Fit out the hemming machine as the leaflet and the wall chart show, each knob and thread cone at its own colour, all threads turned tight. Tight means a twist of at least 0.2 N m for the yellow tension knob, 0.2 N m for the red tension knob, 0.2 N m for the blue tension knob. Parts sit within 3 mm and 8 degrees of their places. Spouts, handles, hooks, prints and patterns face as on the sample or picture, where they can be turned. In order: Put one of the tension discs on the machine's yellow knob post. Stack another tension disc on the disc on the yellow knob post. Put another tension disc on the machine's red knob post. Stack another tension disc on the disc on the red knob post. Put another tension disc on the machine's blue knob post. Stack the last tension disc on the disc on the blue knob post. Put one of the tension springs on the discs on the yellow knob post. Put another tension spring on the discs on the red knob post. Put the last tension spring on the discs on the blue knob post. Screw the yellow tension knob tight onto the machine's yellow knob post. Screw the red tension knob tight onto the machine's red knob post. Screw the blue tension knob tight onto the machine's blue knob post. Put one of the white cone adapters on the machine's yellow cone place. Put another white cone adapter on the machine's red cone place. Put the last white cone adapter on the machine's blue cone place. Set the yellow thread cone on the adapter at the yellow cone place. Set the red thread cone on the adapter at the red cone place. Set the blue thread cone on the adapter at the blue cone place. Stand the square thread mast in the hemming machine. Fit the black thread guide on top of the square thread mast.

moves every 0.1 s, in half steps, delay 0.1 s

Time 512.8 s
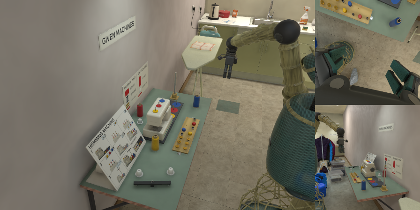C533 R624697661501600500529500596112e655589556

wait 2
Re497492503
R500502500e494482507
Re492474512
Re490470513
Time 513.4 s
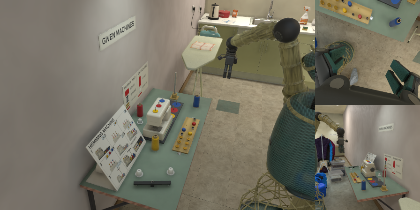C533 R624698661501600500529500596112e654586557

Re488468514
Re488466514
Re488468514
R499498498e490472513
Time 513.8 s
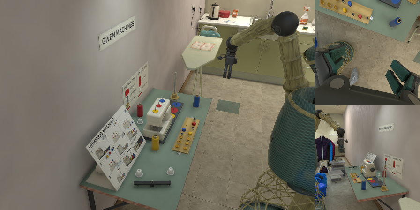C533 R624698661501600500529500596112e652579560

Re494476511
hold
R500498500e497492503
R500498500
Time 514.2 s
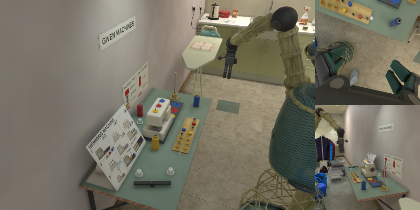C533 R624698661501600500529500596112e651576562

hold
hold
hold
B500500502
B500500512
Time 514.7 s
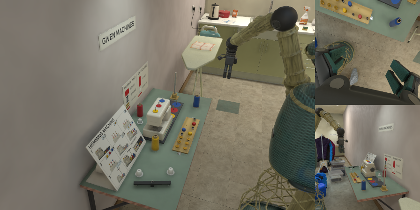C533 R624697661501600500529500596112e651575562

B500500527
R497498497 B500500543
R496498495 B500500556
B500500565
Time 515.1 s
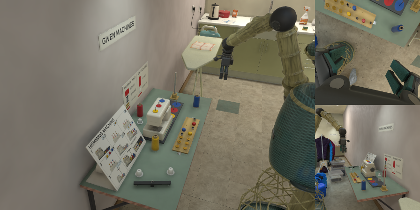C533 R610697652501600500519500598112e645575555

R499500498 B500500568
R499500498 B500500565
B500500558
B500500547
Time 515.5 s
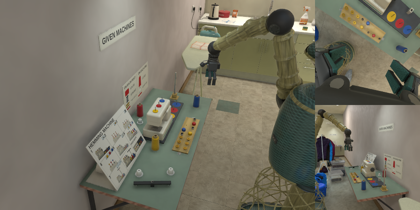C533 R583697629501600500500500600112e638575541

R503498501 B500500533
R503500503 B500500516
R504500505
hold
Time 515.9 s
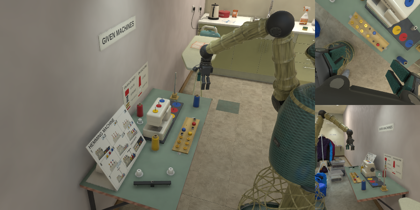C533 R574697618501600500491500600112e636575537

hold
hold
hold
Re516488522
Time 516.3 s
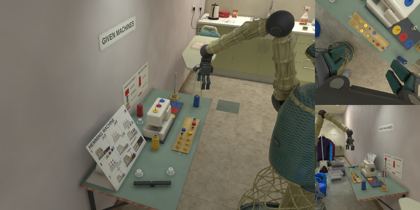C533 R575697619501600500491500600112e636575537

Re533476547
Re543472560
Re543474564
Re544476566
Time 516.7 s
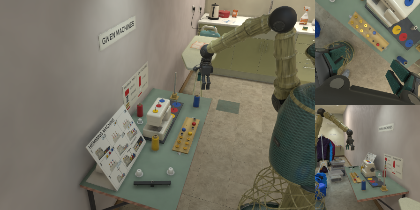C533 R575698619501600500492500600112e644570549

Re542480567
Re538484562
Re526490541
hold
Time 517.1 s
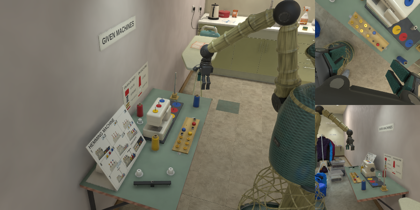C533 R575698619501600500491500600112e652567561

hold
R495514489500508500500e476508475
R492534482500516500500e452518453
R483556470500524500500e436524453
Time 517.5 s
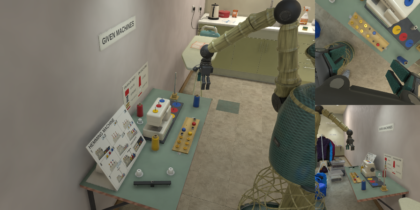C533 R575699618501600500494500600112e650567559

R477568462500532500500
R478576459500536500500
R477578457500536500500
R477578456500536500500
